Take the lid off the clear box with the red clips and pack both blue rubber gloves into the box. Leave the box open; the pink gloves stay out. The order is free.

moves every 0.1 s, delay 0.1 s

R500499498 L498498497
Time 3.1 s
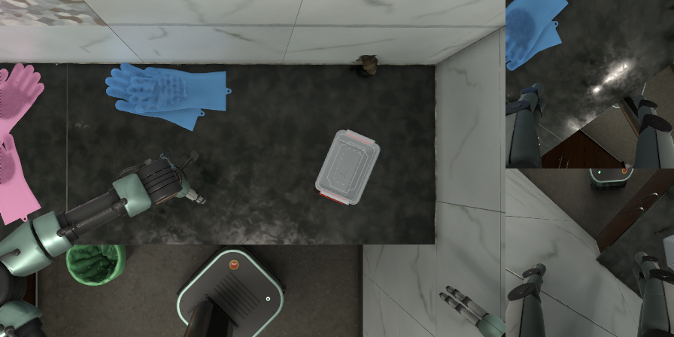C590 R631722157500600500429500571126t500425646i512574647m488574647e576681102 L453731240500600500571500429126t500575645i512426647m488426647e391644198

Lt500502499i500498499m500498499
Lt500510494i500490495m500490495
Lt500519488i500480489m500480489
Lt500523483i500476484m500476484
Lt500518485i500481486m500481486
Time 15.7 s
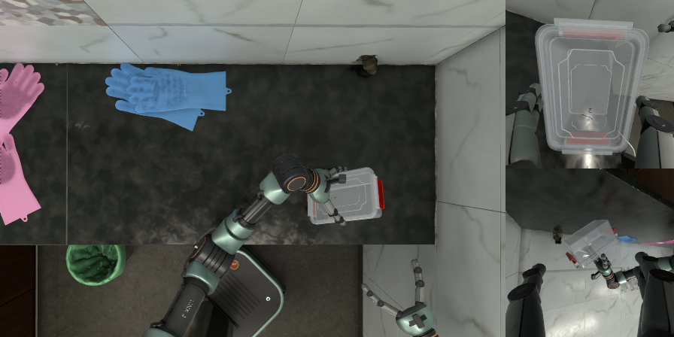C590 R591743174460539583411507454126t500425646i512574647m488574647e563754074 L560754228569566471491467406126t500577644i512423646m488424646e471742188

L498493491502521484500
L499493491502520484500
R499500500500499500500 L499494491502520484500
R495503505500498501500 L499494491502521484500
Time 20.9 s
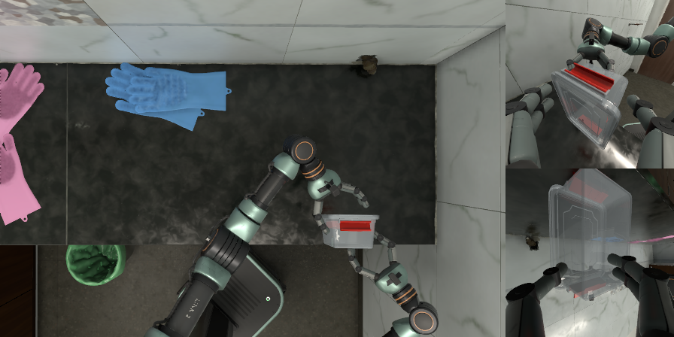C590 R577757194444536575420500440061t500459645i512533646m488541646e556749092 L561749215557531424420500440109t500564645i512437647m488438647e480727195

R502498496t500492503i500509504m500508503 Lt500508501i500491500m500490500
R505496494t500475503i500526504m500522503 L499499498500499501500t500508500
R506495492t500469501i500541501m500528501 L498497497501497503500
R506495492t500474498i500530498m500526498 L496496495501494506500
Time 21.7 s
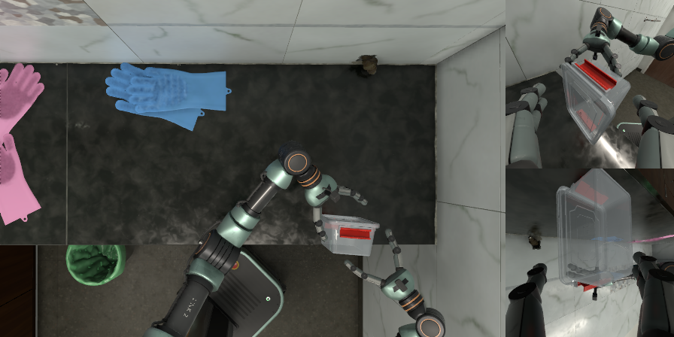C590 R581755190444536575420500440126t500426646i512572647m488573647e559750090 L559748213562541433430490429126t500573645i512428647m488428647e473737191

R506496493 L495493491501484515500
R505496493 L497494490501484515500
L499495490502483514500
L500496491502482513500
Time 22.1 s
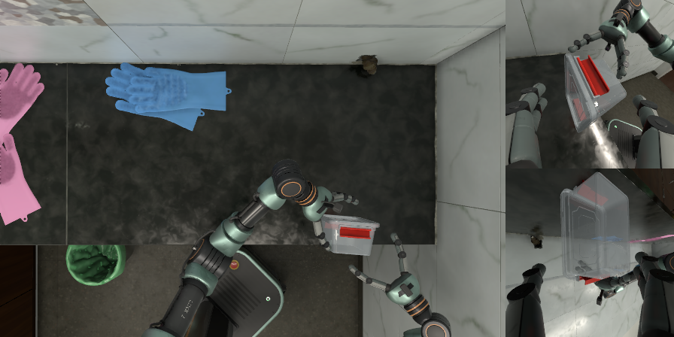C590 R584754187444536575420500440126t500425646i512574647m488574647e561749088 L557746210565558450453479414126t500573645i512428647m488428647e469744185

R499499499 L501496491502482513500
L502496491502483513500
L503496491502484512500
R500499499 L503497492502485511500
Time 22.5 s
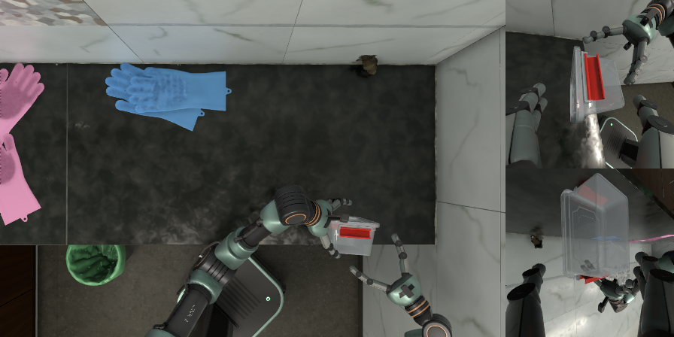C590 R584754187444536575420500440126t500425645i512574647m488574647e561749088 L557745207563572470483475405126t500573645i512428647m488428647e474747178

L502498494501488508500
L501498496501492505500
L499498498501497503500
hold
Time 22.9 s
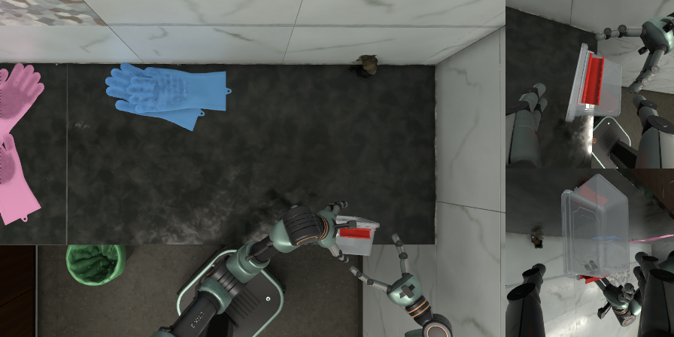C590 R584754187444536575420500440126t500425645i512574647m488574647e561749088 L558744205558580482504476403126t500573645i512428647m488428647e481748171

hold
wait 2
L500499499
hold
hold
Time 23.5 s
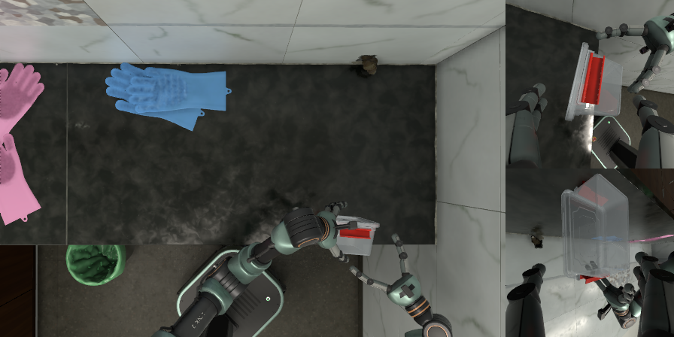C590 R584754187444536575420500440126t500425645i512574647m488574647e561749088 L558744205557580483504476403126t500573645i512428647m488428647e481747171

L500500499
R502497495 L501503495502504499500
R505495491 L503508490504508499500
R506495490 L505510489504508499500
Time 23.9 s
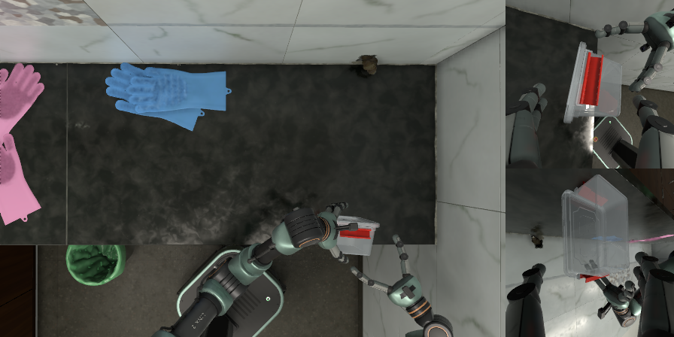C590 R585753186444536575420500440126t500425645i512574647m488574647e562749087 L559745204557580482500478402126t500573645i512428647m488428647e482748170

R505496491 L506511490503506499500
R502497495 L507513494502504500500
R500498498 L508513496
L508513497
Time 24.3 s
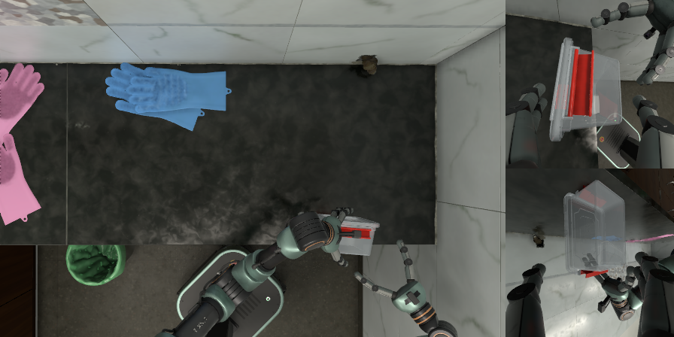C590 R587752183444536575420500440126t500425645i512574647m488574647e564749085 L562751200556581481492482402126t500573645i512428647m488428647e483749165

L507511497
L504505497
hold
L499499499
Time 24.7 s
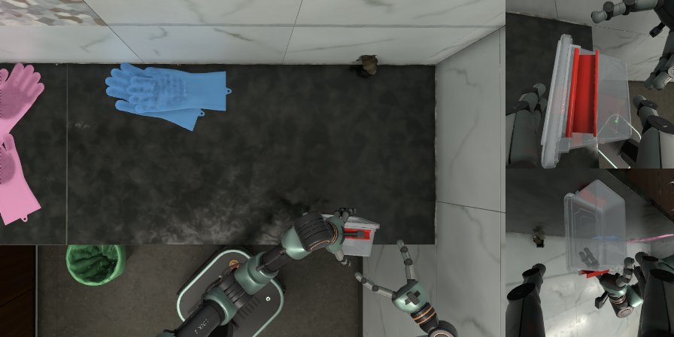C590 R587752183444536575420500440126t500425645i512574647m488574647e564749085 L565755200556581481492482402126t500573645i512428647m488428647e484749163

Lt500495500i500504500m500504500
Lt500487500i500512500m500512500
Lt500488500
Lt500491500i500511499m500511499
Lt500494500i500511500m500511500
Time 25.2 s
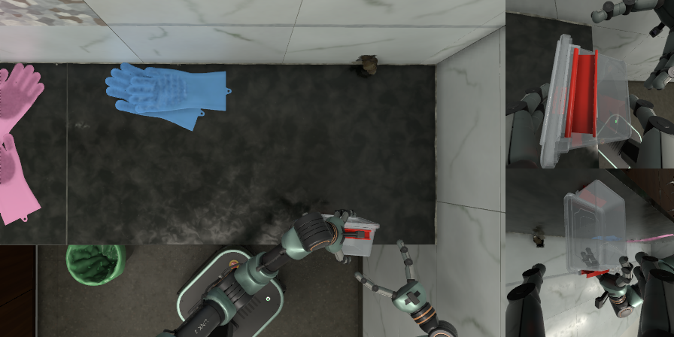C590 R587752183444536575420500440126t500425645i512574647m488574647e564749085 L565755200556581481492482402105t500561645i512439647m488439647e484749163

Lt500495500i500511500m500511500
Lt500495500i500512500m500512500
Lt500494500i500505500m500510500
Lt500505500i500505500m500498500
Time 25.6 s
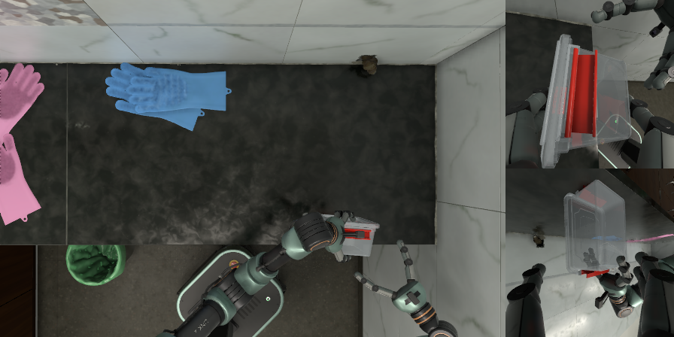C590 R587752183444536575420500440126t500425645i512574647m488574647e564749085 L565755200556581481492482402087t500556646i512452647m488451647e484749163

Lt500500501i500502500m500502500
Lt500491501i500507500m500508500
Lt500479501i500512500m500514500
Lt500475499i500517499m500519499
Li500518499
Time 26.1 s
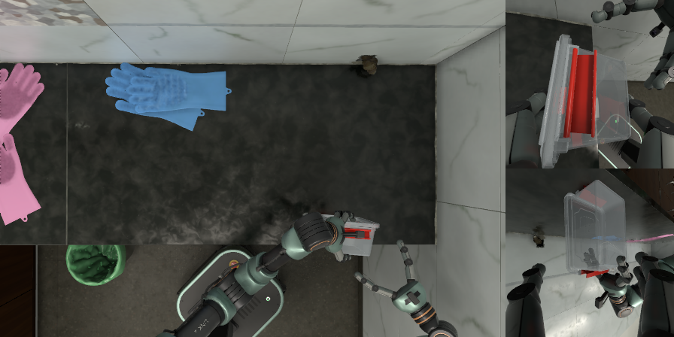C590 R587752183444536575420500440126t500425645i512574647m488574647e564749085 L565755200556581481492482402085t500555646i512453647m488451647e484749163

Lt500478499i500522498m500523498
hold
hold
Li500521498
Lm500522498
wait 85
L499492501
L499485503499499499500
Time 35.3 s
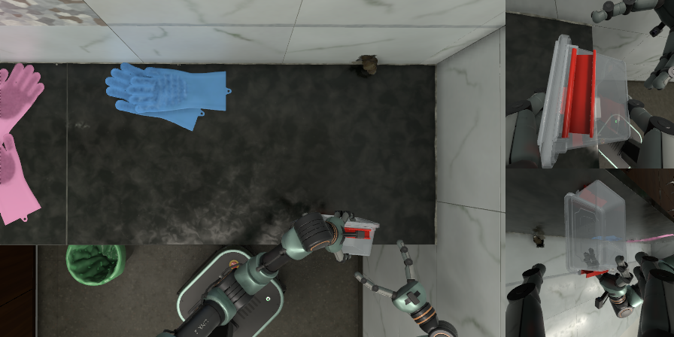C590 R587752183444536575420500440126t500425645i512574647m488574647e564749085 L565755200556581481492482402083t500553645i512453647m488452646e485749163

L500484504499497499500
L501488505498495499500
L503490506496491499500
L504492507495487498500
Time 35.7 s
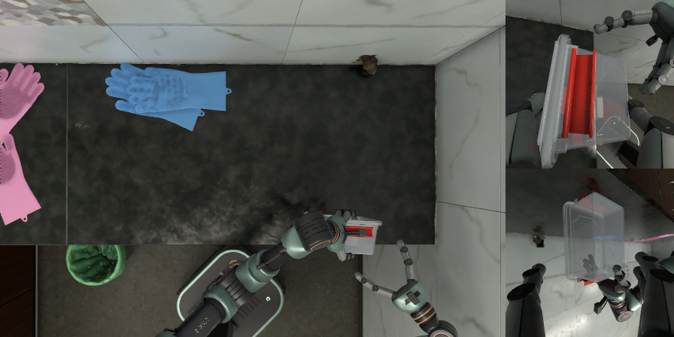C590 R587752183444536575420500440126t500425645i512574647m488574647e564749085 L565750201557580482496480402083t500553645i512453647m488452646e485748165

L505493508495485498500
R499499500 L505493509494484498500
R500498503498500498500 L505492509494484498500
R502496507496499497500 L505493509495485498500
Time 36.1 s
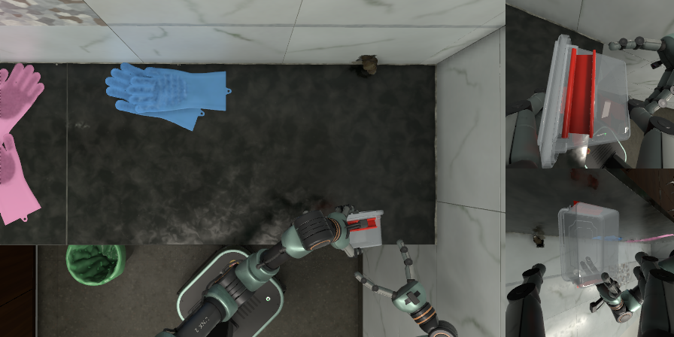C590 R587752183444536575420500440126t500425645i512574647m488574647e564749085 L568747205562577488516472405083t500553645i512453647m488452646e485747166

R503495512493498495500 L506493508495485498500
R504495516491498493500 L506493508494484498500
R506493519490498491500 L505493509494484498500
R506493519489498491500 L504493509495485498500
